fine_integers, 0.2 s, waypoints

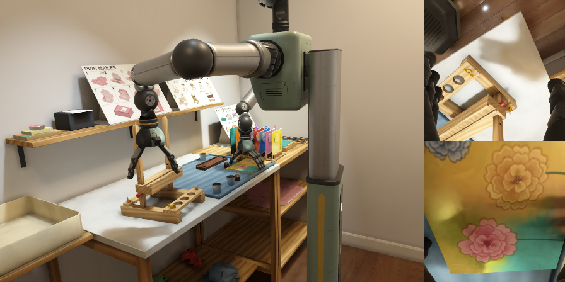R 336 -348 24, 0 1 -100, -99 17 0, 126, tips 0 -96 130, 23 95 133, 0 95 133, -23 95 133. L 375 442 235, 0 -1 -100, 70 71 0, 126, tips 0 76 145, 23 -74 147, 0 -74 147, -23 -74 147. Base. Camera -269 1330 560, 42 -88 -21, -91 -42 -6
33577,-34820,2421,-20208,23960,61,12610,0,-9640,13040,2303,9491,13329,0,9466,13325,-2303,9519,13318,37502,44195,23525,11927,29020,-106,12610,0,7575,14474,2303,-7383,14669,0,-7391,14657,-2303,-7385,14669,0,0,0

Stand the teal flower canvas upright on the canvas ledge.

35034,-35001,1254,-20240,24004,-4,12572,0,-9671,13014,2303,9524,13307,0,9499,13303,-2303,9518,13314,37522,44197,23509,11879,29026,-132,12589,0,7548,14488,2303,-7446,14677,0,-7368,14630,-2303,-7432,14689,-3,57,1
